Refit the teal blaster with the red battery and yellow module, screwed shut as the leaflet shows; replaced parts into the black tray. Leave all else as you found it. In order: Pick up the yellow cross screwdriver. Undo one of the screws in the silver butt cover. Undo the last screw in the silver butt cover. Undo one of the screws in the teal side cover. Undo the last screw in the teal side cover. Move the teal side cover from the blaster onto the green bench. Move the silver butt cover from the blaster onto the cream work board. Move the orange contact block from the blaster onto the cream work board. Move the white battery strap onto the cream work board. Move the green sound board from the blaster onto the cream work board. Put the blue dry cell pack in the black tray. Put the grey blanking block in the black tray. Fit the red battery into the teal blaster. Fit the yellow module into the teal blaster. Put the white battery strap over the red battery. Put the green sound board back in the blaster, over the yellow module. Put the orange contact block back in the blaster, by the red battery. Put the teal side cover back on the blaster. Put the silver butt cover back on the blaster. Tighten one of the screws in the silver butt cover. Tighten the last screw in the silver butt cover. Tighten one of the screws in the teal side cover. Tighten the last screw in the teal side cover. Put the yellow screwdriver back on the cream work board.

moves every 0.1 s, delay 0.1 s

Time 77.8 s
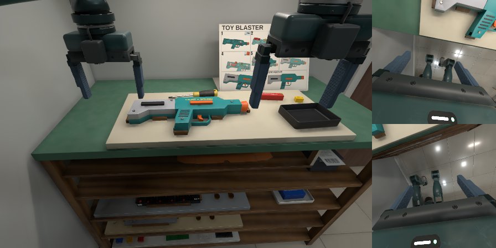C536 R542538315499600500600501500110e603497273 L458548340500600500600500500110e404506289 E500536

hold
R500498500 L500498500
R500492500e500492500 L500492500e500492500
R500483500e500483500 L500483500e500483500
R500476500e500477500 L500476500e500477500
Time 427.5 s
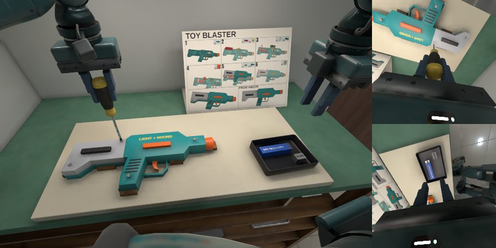C543 R568563328499600500512500401030e621538284 L451563336500600499401500489029e404523280 E481543

hold
hold
L500500500
L500497500500496500500
L500496500500476500500e501493499
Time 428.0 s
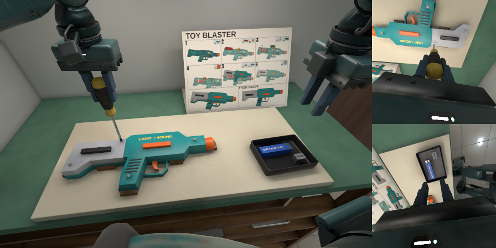C543 R568563328499600500512500401030e621538284 L451563336500600499400500501029e403523280 E481543

L499497500500454500500e501492499
L499499500500442500500
L499500500500441500500e499495498
L499499500500441500500
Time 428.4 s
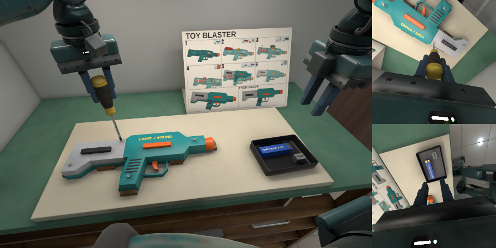C543 R568563328499600500512500401030e621538284 L451563336500600500420500440029e403520279 E481543

L499499499499440500500e500493497
L499500499499439500500
L500499499500440500500
L500499499500440500500e499492497
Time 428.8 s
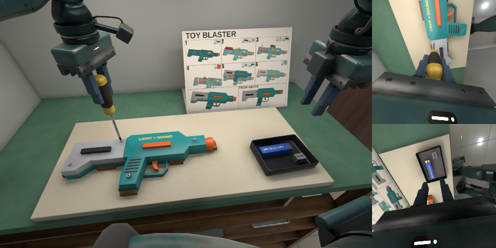C543 R568563328499600500512500401030e621538284 L451562336500600499484499401029e403518278 E481543

L500500499500440500500
L500500499500439500500e501490497
L500500499500440500500
L501499499500440499500
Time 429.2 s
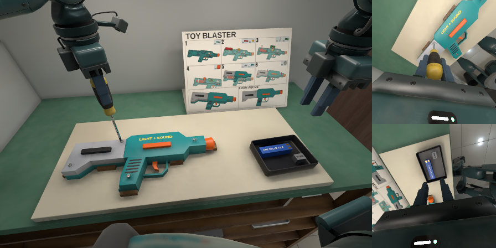C543 R568563328499600500512500401030e621538284 L451563336500600500574500432029e403514277 E481543

L501500499500440499500e502491498
L501500500500439500500
L501499500500440500500
L501499500500440499500e504490498
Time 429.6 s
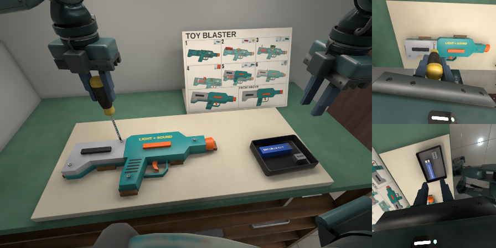C543 R568563328499600500512500401030e621538284 L451563335500600500599500513029e404511276 E481543

L501499500500440499500
L501500500499440500500
L501500501499440500500e506490498
L501500501500440500500
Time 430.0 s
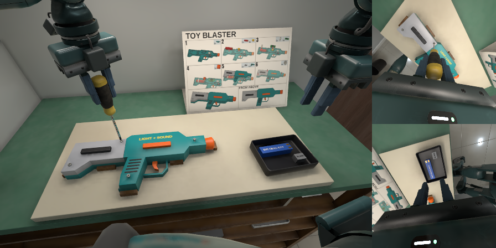C543 R568563328499600500512500401030e621538284 L452563335500600500553500585029e406507275 E481543

L501499501500444500500
L500503500500464500500
L500505500500489500500e501498499
L500505499500517500500e498502500
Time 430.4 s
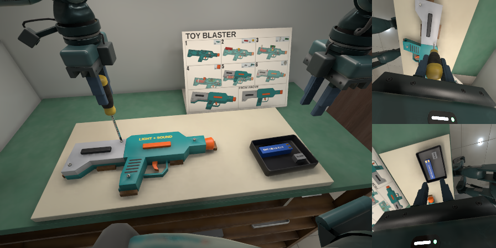C543 R568563328499600500512500401030e621538284 L452563336500600500492500600029e408505274 E481543

L500502499500538500500e496506501
L499502499500552500500
L498502500500558500500
L498502500500561500500e494511502
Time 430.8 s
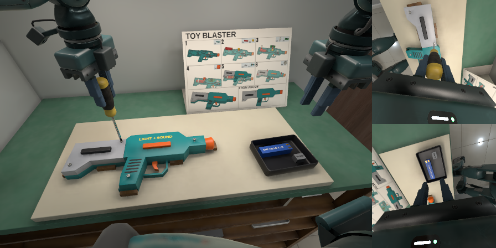C543 R568563328499600500512500401030e621538284 L452564335500600500538500593029e406507275 E481543

L499502500500562500500
L499502500500563500500e496509502
L498503500500562500500
L498503500500562500500
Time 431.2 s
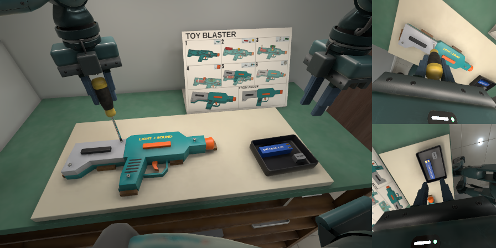C543 R568563328499600500512500401030e621538284 L451564335501600500598499518029e404512276 E481543

L499503500500562500500e497510502
L499503501500563501500
L499503501500562501500
L499503501500562500500e499509503
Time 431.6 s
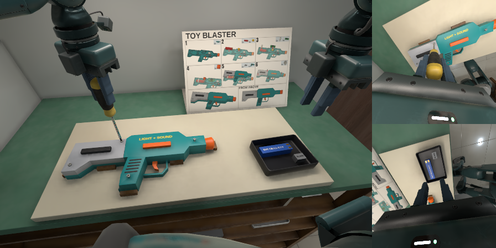C543 R568563328499600500512500401030e621538284 L451564336501600500576500435029e403516277 E481543

L499503501500562500500
L499503501500562500500
L500503501500562500500e500506502
L500503501500562500500
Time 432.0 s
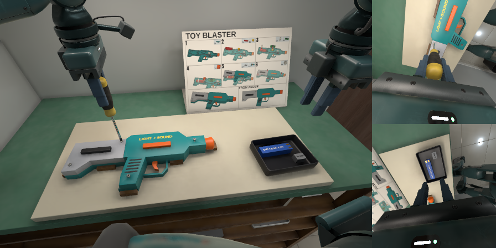C543 R568563328499600500512500401030e621538284 L451564336501600500498500400029e403519278 E481543

L501503501500563500500
L501503501500562500500e501507503
L501503500500562500500
L501503500500562500500
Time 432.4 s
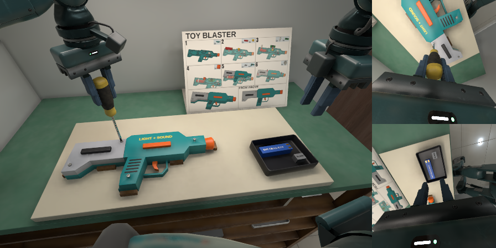C543 R568563328499600500512500401030e621538284 L451564336500600499420500440029e403521279 E481543

L500503500500558500500e500507502
L500503500500537500500
L500503500500515500500
hold
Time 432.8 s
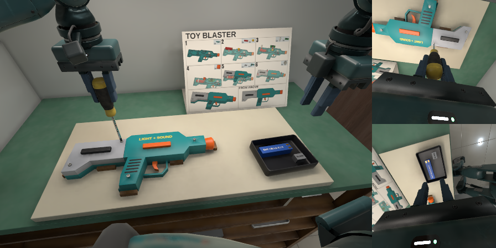C543 R568563328499600500512500401030e621538284 L451564336500600500400500501029e403523280 E481543

hold
L499500500
L499497500500496500500
L499497500500476500500e500496499
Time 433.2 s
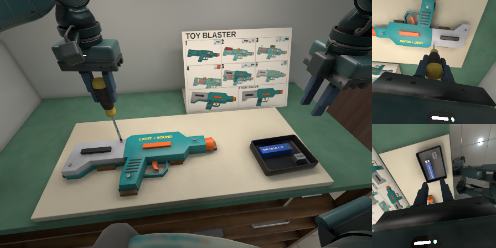C543 R568563328499600500512500401030e621538284 L451564336500600500400500502029e404523280 E481543

L499497500500454500500
L499499500500442500500e500493498
L498500500500440500500
L499499500500440500500e499493497
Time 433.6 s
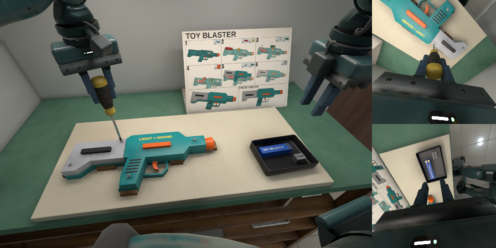C543 R568563328499600500512500401030e621538284 L451563336500600500427500431029e403520279 E481543

L499500499499440499500
L499499499500440500500e499493497
L500500499500440500500
L501499499500440500500e500493497
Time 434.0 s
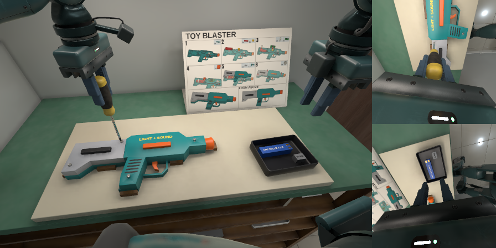C543 R568563328499600500512500401030e621538284 L451563336501600500506500400029e403518278 E481543

L500500499499440500500
L500500499499440500500e501492497
L501500499500440499500
L501499499500440500500e501490496
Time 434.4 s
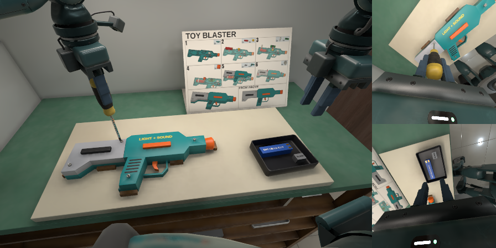C543 R568563328499600500512500401030e621538284 L451563336501600500574499432029e403516277 E481543

L500499499500440500500
L501499500500440500500e503490497
L501500500500440500500
L501500500500440499500e504490498
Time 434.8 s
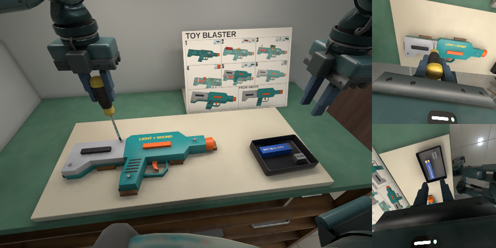C543 R568563328499600500512500401030e621538284 L451563335500600500597500524029e404511276 E481543

L501500500500440499500
L501499500500440500500
L501499501499441500500e506489498
L501499501500440500500
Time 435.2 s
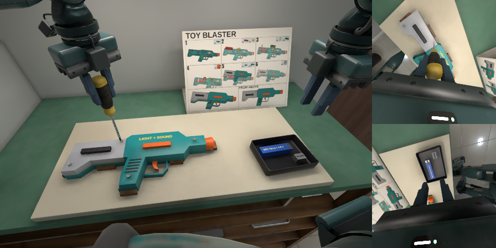C543 R568563328499600500512500401030e621538284 L451563335500600500544500590029e406507275 E481543

L501500501500444500500
L501504500500465500500
L500505501500489500500
L500504500500517500500e499502500
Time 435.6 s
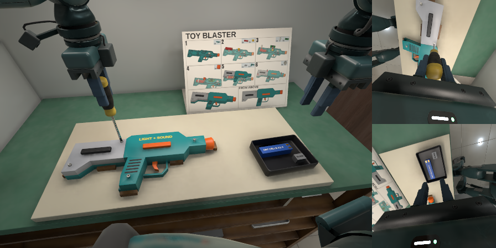C543 R568563328499600500512500401030e621538284 L452564336500600500493500600029e407505275 E481543

L499502499500538500500e497505501
L499503499500550500500
L499503499500554500500
L499503499500556500500e494510502
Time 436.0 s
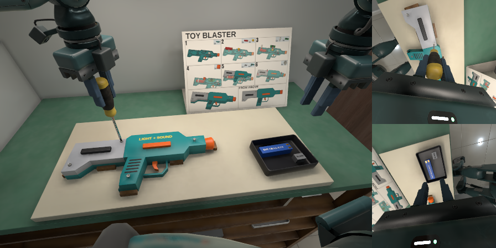C543 R568563328499600500512500401030e621538284 L452564336500600500545500589029e406507275 E481543

L498503499500556500500
L498503500500556500500
L498503500500557500500e497509502
L499503500500556501500
